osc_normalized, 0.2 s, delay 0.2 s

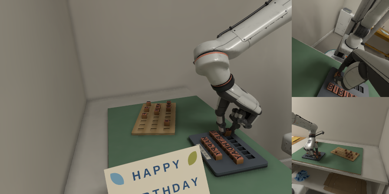R 452 -92 56, 10 -19 -98, -98 14 -12, 5, tips 23 47 177, 23 83 178, 9 64 89, -15 61 79, -31 60 72. Base. Camera 890 456 431, -25 -91 -34, -95 30 -9

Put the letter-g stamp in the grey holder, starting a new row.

[0.013, -0.029, -0.016, 0.203, 0.080, 0.001, 1.00, 0.000, 0.000, 0.000, 0.000, 0.000, 0.000, 0.000, 0.000, 0.000, 0.000, 0.000, 0.000, 0.000, 0.000, 0.000, 0.000, 0.000, 0.000]
